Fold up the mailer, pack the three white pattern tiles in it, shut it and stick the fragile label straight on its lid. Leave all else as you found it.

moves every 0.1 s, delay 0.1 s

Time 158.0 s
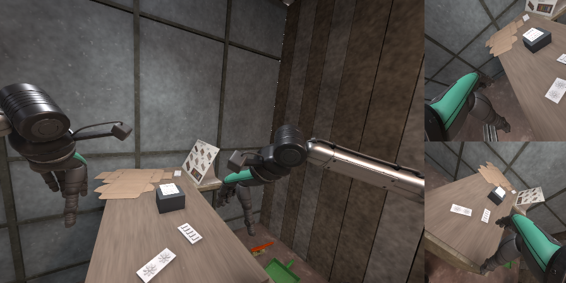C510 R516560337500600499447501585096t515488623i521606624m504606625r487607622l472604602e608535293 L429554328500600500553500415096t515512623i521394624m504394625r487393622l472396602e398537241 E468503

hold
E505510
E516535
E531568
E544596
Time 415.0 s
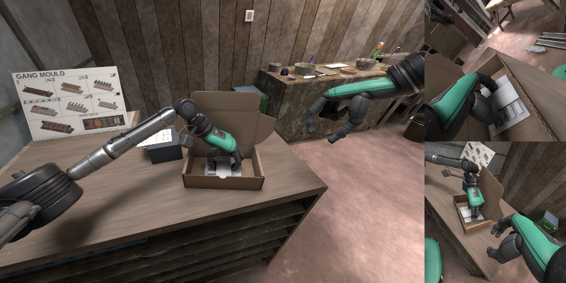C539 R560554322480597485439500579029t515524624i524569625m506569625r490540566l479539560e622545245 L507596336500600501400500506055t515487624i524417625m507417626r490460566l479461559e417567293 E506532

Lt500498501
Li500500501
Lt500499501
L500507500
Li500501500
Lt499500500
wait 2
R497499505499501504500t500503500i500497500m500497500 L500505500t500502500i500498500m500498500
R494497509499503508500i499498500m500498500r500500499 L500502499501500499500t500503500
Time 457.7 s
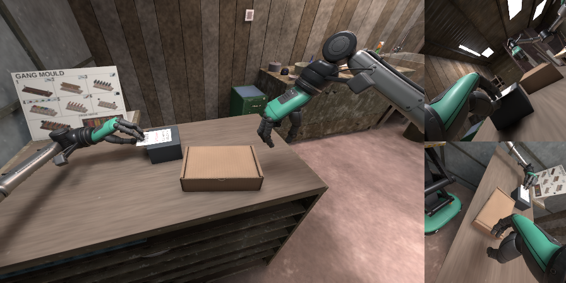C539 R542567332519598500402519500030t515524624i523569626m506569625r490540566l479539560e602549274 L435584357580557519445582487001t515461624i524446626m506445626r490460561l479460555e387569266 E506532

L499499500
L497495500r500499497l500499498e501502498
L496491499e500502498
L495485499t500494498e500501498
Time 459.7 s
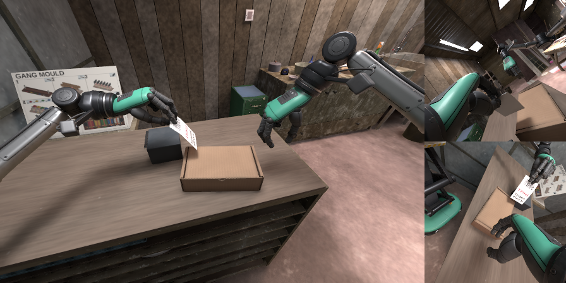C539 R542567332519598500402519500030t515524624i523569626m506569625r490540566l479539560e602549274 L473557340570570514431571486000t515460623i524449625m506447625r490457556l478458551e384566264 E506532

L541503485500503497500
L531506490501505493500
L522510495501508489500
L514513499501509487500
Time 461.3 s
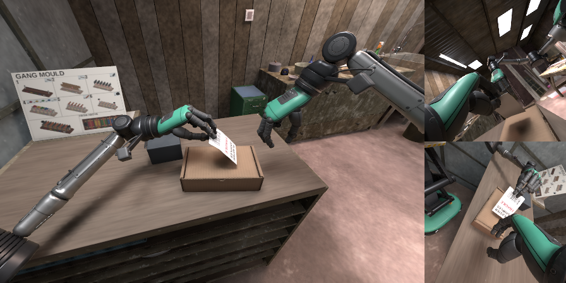C539 R542568332519598500402519500030t515524624i523569626m506569625r490540566l479539560e602549273 L498564333585552500448585498000t514460623i523450625m506447625r490457556l478458551e401583269 E506532

R497501500 L509509499495496505500
R492503500 L504511499497498503500e495496499
R480507500 L496513499
R470511500 L490512500
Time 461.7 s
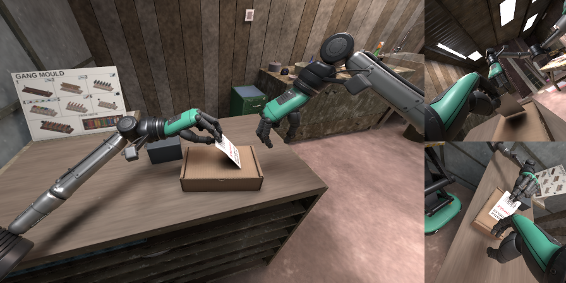C539 R541568332519598500402519500030t515524624i523569626m506569625r490540566l479539560e601549274 L501567333581559500442581489000t514460623i523450625m506447625r490457556l478458551e399581270 E506532

R466513500 L488513500
R468512499 L489513500
R472510499 L490515500
R477510499500500500500 L491516500
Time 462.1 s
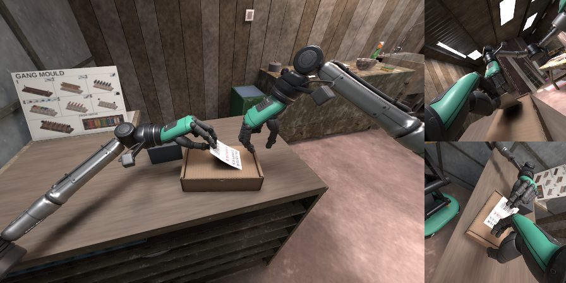C539 R529573332519598500402519500030t515524624i523569626m506569625r490540566l479539560e595551278 L497573333581559500442580489000t514460623i523450625m506447625r490457556l478458551e397582267 E506532

R482511500e492502505 L492516500
R485513500e494502503 L493516499
R491516500 L495512500
R494518499 L497507500
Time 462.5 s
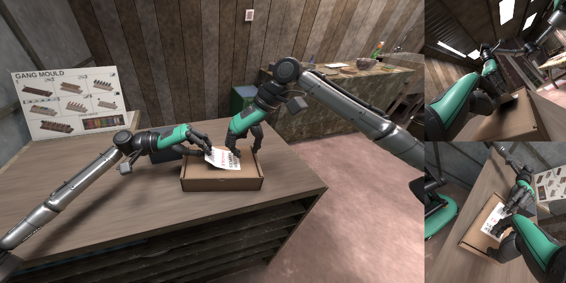C539 R520578332520598500402520500030t515524624i523569626m506569625r490540566l479539560e591553280 L493580333581559500442580489000t514460623i523450625m506447625r490457556l478458551e397584264 E506532

R498516499
R499511500
R501508500 L500500500
hold
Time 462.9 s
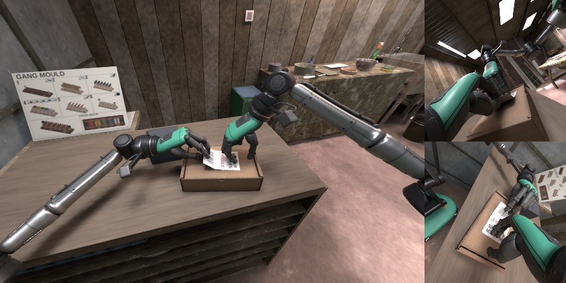C539 R518583332518598501402518500028t515524624i523567625m506568625r490540566l479539560e591555280 L493582334581559501442581489000t514460623i523450625m506447625r490457556l478458551e397584264 E506532

Ri501504501m501502501
Ri501505501m501503501
Ri501506501 Lt501494499i499504499
Rm500504501 Lt500498500i500501500m500501500
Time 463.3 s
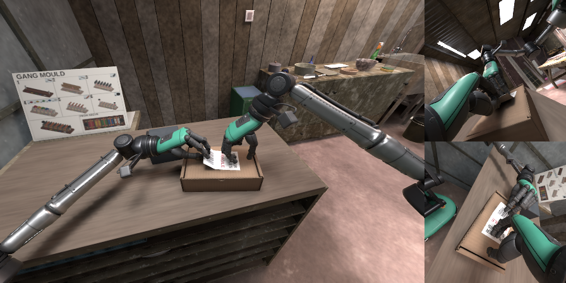C539 R518583333518598501402518500028t515524624i523566625m506567624r490540566l479539560e591555280 L493582333581559500442580489000t514460623i523450625m506447625r490457556l478458551e397584264 E506532

Ri501507502m500504502 Lt500501500i500499500m500499500
Li500499500m500498500
Ri501507502m500504502 Lt500502500i500498500m500498500
Ri501508502m500504502 Lt500503500i500497500m500497500
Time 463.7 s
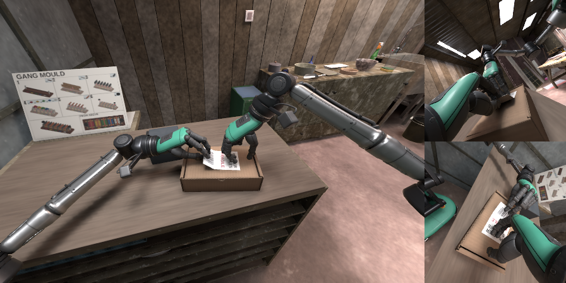C539 R518583333518598501402518500028t515524624i523567625m506568625r490540566l479539560e591555280 L493582333581559500442580489000t513461624i523449625m506446625r490457556l478458551e397584264 E506532

Lt501506500i500492500m500494500r500501501l500501501
Ri501509502m500505502 Lt501508500i500492500r500501502l500500503
Lt502508500i501494500m500496500r500502506l500501504
Lr500501504l501503504
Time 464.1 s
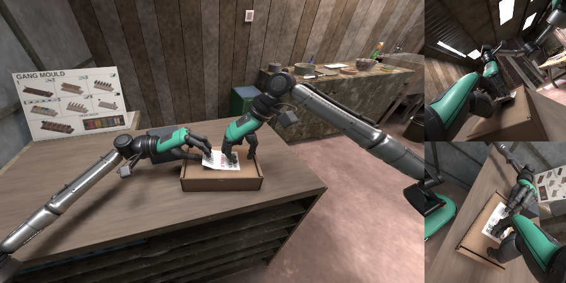C539 R518583333518598501402518500029t515524624i523567625m506569625r490540566l479539560e591555280 L493582333581559500442580489010t513467624i523442625m506440625r490458557l478459552e397584264 E506532

Ri501510501 Lt503504501r501502504l501502504
Lt504502501r500501503l501501504
Ri502510501 Li500499500r500501503
L497499500500500501500
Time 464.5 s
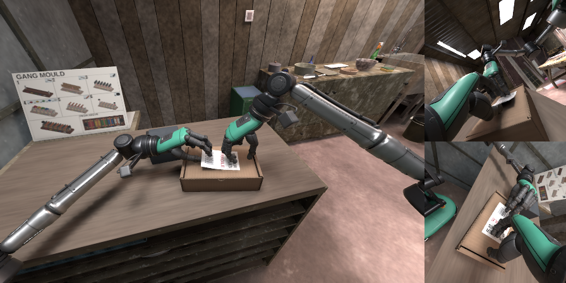C539 R518583333518598501402518500029t515524624i523568625m506569625r490540566l479539560e591555280 L493582334581559500442580489018t513472624i524439625m506439625r490460563l478461558e397584264 E506532

Ri502510502m501505502 L493499500t504499500r500500502
L487497501500500501500r500499501
Ri501510502 L482497501500500501500t500497500r500499501
L481497501501501501500t498496500
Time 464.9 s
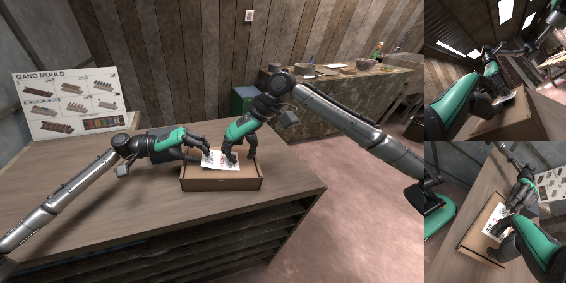C539 R518583333518598501402518500030t515524624i524569625m507570625r490540566l479539560e591555280 L490581333580560500441580490018t517472624i524438625m506439625r490460565l479461559e396584263 E506532

L480497501501501502500
L474498502502501503500e487488497
Ri501511502 L467500502502502505500
Rm500504503 L459501501503504506500
